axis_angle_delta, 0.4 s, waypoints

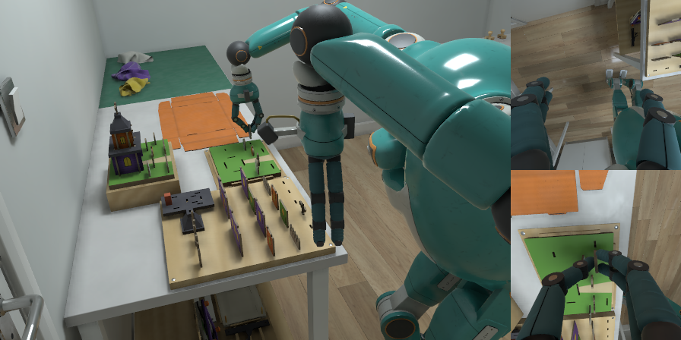R 467 -472 62, -5 0 -100, -97 -25 4, 0, tips 0 -8 145, 12 8 147, -12 9 146. L 329 308 272, 0 0 -100, 0 -100 0, 126, tips 0 75 145, 12 -74 147, -12 -74 147. Base. Camera 392 857 631, 4 -88 -48, -100 -1 -7

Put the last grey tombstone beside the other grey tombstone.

right position: 0.3 -1.0 -1.1; rotation: -0.89 -0.45 0.01 0.3; gripper: 0.0; thumb: 0.0 0.9 -0.4; index: 0.0 -0.7 -0.3; middle: 0.0 -0.7 -0.3
left position: 0.0 0.0 0.0
base: 0.0 0.0 0.0
